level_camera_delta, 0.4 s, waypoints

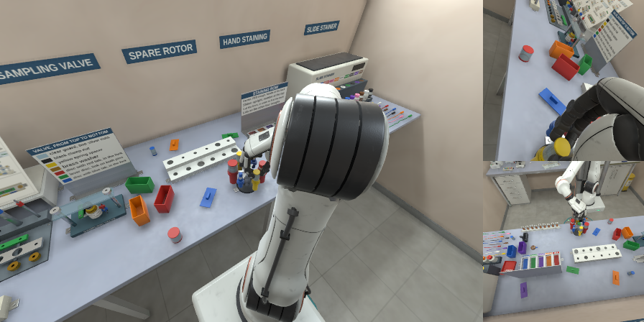R 60 551 492, -2 100 -1, -100 -2 -2, 17, tips 22 45 176, 35 84 178, 9 85 177, -15 61 79, -32 59 72. Base. Head -32 45. Camera 702, 0 70 71, 100 0 0

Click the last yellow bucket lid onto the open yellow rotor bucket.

R500499500499500500499t500499500i501501500m500501500r500500500l501500500 B500500500
